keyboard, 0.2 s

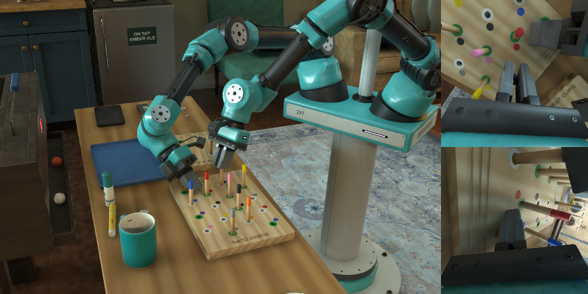R -67 674 1093, 60 64 -48, 49 -77 -40, 0. L 4 617 1118, -29 90 -31, -74 0 68, 9. Camera 709, 0 45 89, 100 0 0

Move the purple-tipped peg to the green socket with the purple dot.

L> r12 x8
